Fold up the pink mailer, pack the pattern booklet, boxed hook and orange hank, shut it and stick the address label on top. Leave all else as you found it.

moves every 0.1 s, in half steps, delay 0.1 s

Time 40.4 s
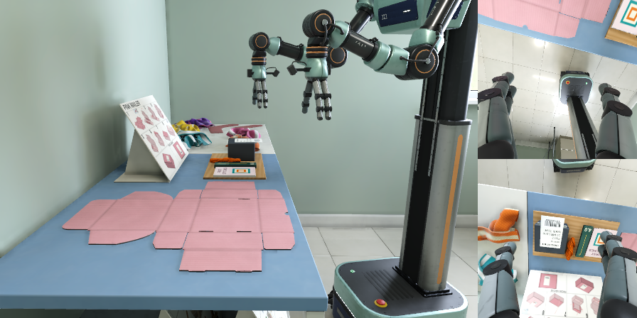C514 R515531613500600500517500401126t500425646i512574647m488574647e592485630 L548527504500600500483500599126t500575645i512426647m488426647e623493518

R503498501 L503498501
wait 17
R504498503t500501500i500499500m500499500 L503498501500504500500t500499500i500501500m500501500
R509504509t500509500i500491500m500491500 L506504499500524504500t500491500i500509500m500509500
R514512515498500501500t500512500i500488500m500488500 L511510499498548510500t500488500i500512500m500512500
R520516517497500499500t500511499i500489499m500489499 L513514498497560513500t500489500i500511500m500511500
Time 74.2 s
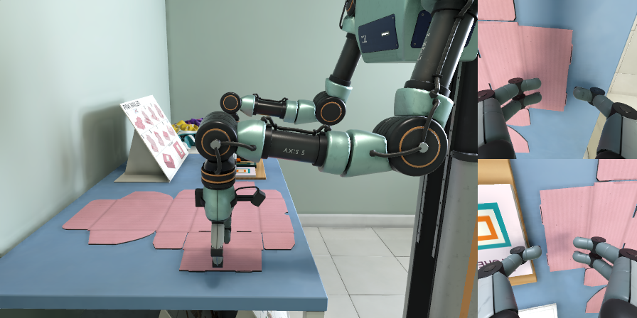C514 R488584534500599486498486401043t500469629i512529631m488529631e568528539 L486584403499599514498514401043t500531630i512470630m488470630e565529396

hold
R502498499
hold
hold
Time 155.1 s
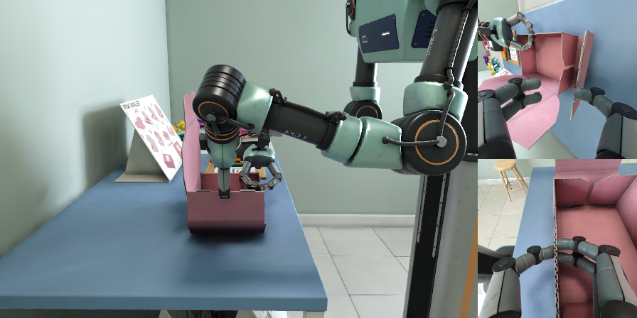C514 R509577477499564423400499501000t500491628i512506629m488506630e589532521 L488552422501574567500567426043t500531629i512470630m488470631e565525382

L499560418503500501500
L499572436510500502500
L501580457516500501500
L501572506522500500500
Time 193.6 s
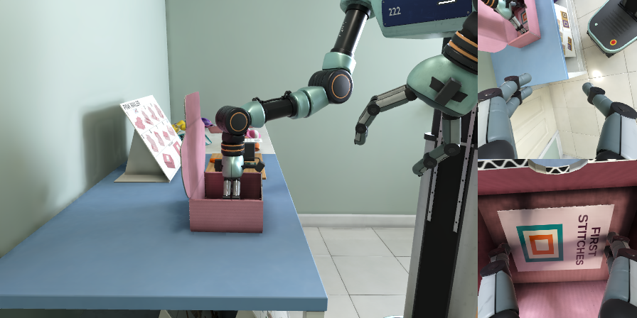C514 R491587471500600500495500400126t500418642i512581643m488581643e560510507 L552527380464585539584547475079t500548645i512452646m488452646e647502373

Rt500496497i500504497m500504497
Rt500494496i500506496m500506496
Rt500496497i500504497m500504497
hold
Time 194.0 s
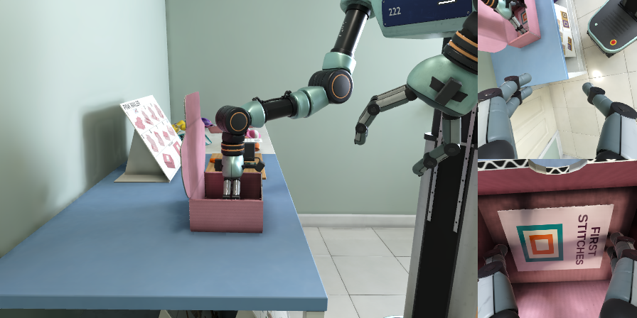C514 R491587471500600500495500400126t500413639i512586640m488586640e560510507 L552527380464585539584547475079t500548645i512452646m488452646e647502373

hold
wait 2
R501494502t500497498i500503498m500503498
R501470502t500491492i500510493m500510493
R499442503
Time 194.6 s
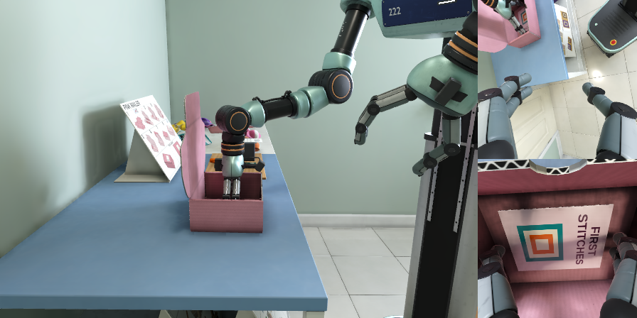C514 R491585472500600500495500400126t500409635i512590637m488590637e560510507 L552527380464585539584547475079t500548645i512452646m488452646e647502373

R498416505
R499408512500502500500
R501418529500508500500t500498498
R500440549502518499500t500498499
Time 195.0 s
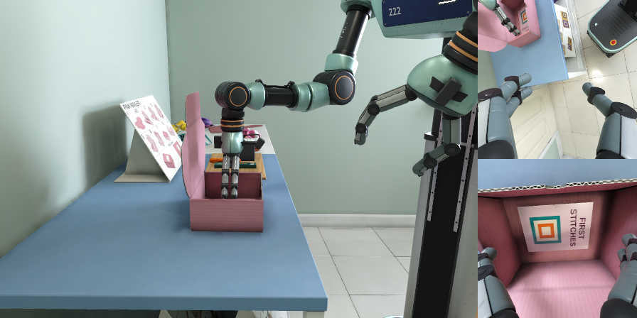C514 R490570473499600499493499400126t500403630i512596632m488596632e562511508 L552527379464585540584547475079t500548645i512452646m488452646e647502373

R502468572502526499500
R501486589500534500500
R503494597499538498500
R503496597499538498500t500501500
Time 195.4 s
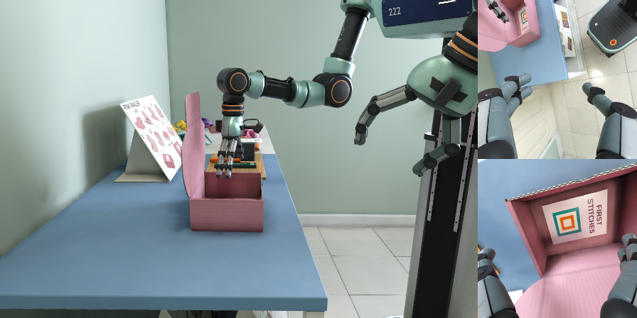C514 R491564490500600500471500404126t500402629i512596632m488596632e563513523 L552527380464585540584547475079t500548645i512452646m488452646e647502373

R503496597500536500500
R505496596500536500500
R505496596500538500500
R504496594500538500500
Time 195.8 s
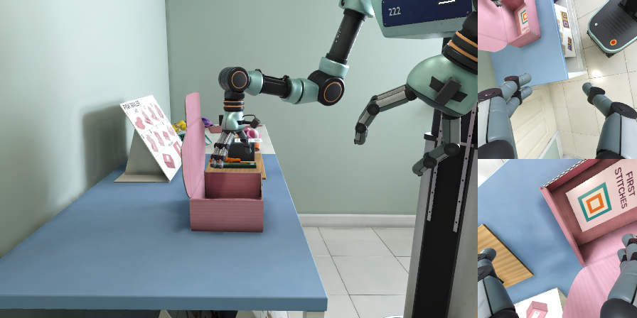C514 R491563510500600500446500416126t500403629i512596632m488596632e563511543 L552527380464585539584547475079t500548645i512452646m488452646e647502373

R502498595500536500500
R502500595500536500500
R502502590500536500500
R501504589500538500500
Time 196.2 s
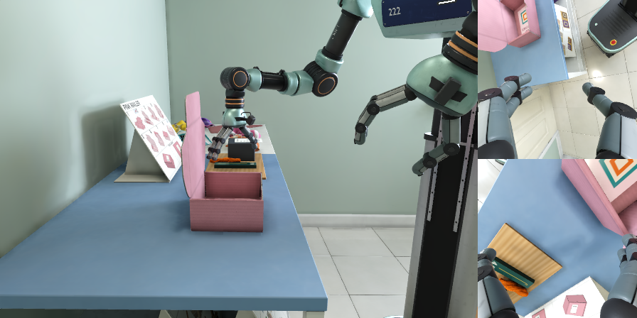C514 R491563526499600500429500430126t500403629i512596632m488596632e563506559 L552527380464585539584547474079t500548645i512452646m488452646e647502373

R502504586500536500500
R503506588500536500500
R502506590500538500500
R501506589500538500500
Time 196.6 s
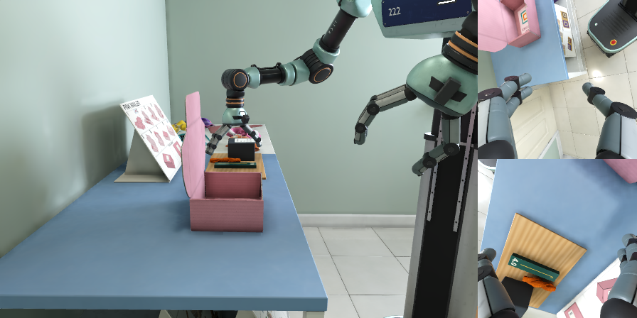C514 R492565546500600500411500454126t500403629i512596632m488596632e563492578 L552527380464585539584547474079t500548645i512452646m488452646e647502373

R501504589500536500500
R502504590500536500500
R501504589500536500500
R501506589500538500500
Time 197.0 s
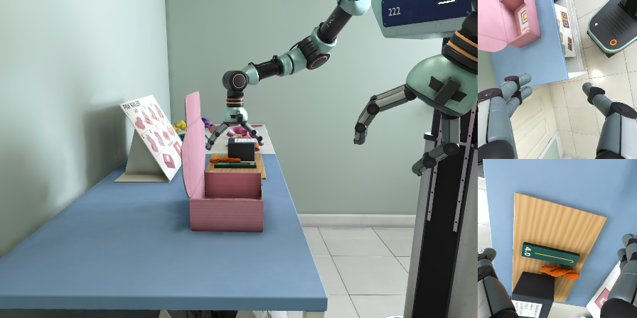C514 R492566563500600500403500476126t500403629i512596632m488596632e563483586 L552527380464585539584547474079t500548645i512452646m488452646e647502373

R502506586500538500500
R502504581500534500500
R502502553500522500500
hold
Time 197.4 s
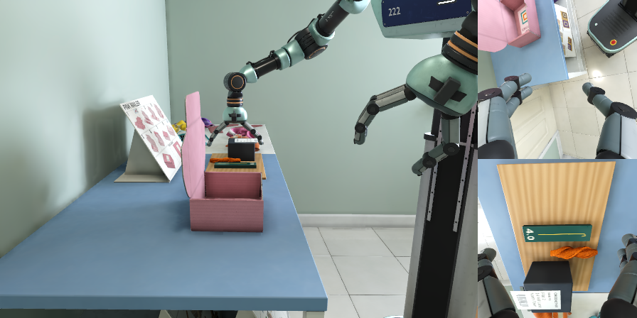C514 R491568580500600500400500502126t500403629i512596632m488596632e561473592 L552527380464585539584547474079t500548645i512452646m488452646e647502373

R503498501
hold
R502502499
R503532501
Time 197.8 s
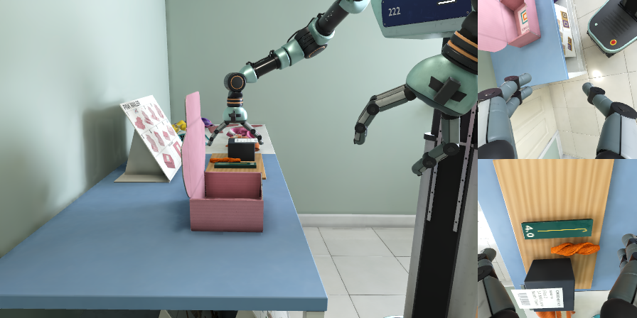C514 R491568580500600500400500502126t500403629i512596632m488596632e561474592 L552527380464585539584547474079t500548645i512452646m488452646e647502373

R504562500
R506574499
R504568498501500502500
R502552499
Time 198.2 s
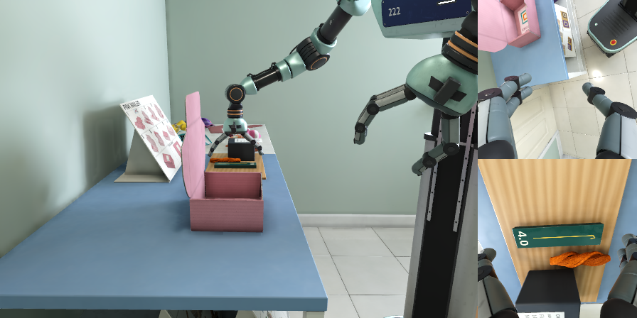C514 R492582581500600500400500502126t500403629i512596632m488596632e562487583 L552527380464585539584547474079t500548645i512452646m488452646e647502373

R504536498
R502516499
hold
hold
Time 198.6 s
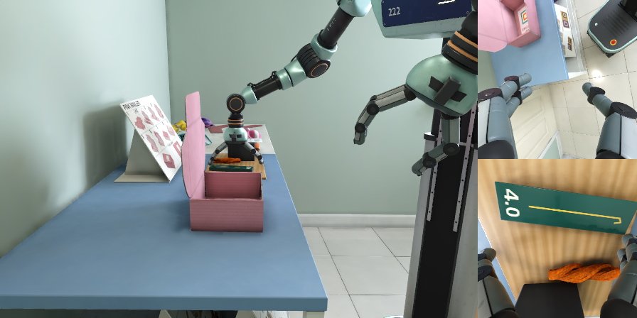C514 R492587580500600500400500502126t500403629i512596632m488596632e562490579 L552527380464585539584547474079t500548645i512452646m488452646e647502373

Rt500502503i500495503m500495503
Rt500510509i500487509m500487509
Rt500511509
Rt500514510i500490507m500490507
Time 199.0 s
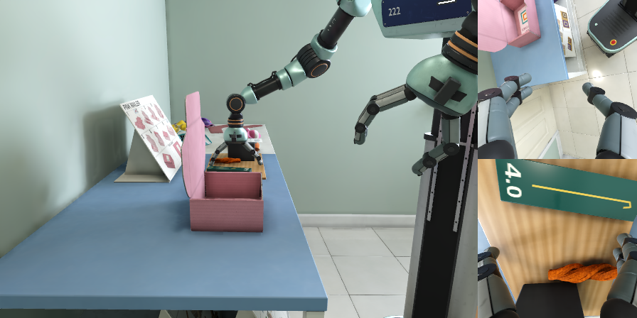C514 R492587580500600500400500502126t500408635i512589637m488589638e562490579 L552527380464585539584547474079t500548645i512452646m488452646e647502373

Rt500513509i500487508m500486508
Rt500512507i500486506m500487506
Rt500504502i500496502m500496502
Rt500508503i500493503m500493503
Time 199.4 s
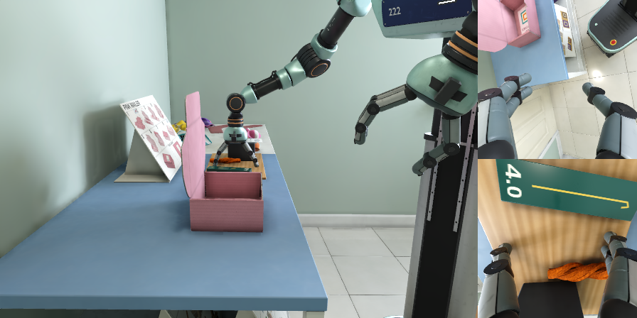C514 R492586580500600500400500502126t500421644i512576645m488577645e562490580 L552527380464585539584547474079t500548645i512452646m488452646e647502373

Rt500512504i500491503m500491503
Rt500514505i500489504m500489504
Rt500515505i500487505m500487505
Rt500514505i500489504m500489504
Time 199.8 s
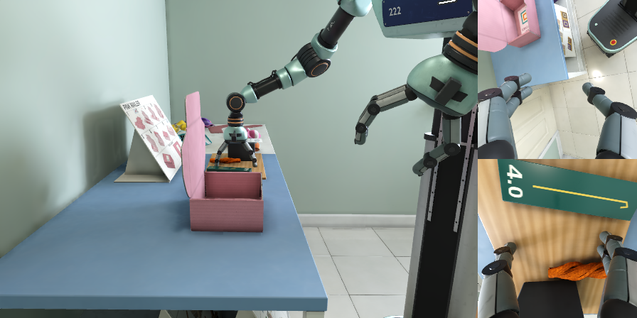C514 R492586580500600500400500502126t500426646i512572647m488572647e562490580 L552527380464585539584547475079t500548645i512452646m488452646e647502373

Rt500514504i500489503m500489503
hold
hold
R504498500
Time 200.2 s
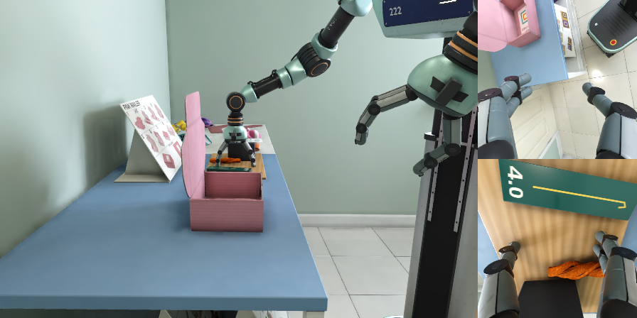C514 R492585580500600500400500502118t500431648i512567649m488567649e562490580 L552527379464585539584547475079t500548645i512452646m488452646e647502373

R504486498t500500499i500503498m500503498
R498474492500504500500t500479490i500521491m500521491
R495464485500506500500t500466482i500533484m500533484
R496464478500508500500t500472483i500527485m500527485
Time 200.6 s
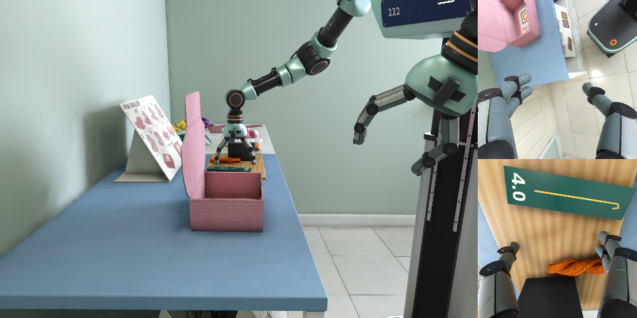C514 R491581579500600500400500504126t500417640i512582642m488582642e562487583 L552527380464585539584547474079t500548645i512452646m488452646e647502373

R495470471500510500500
R492480470500510500500
R492490470498510501500
R490494471498510501500
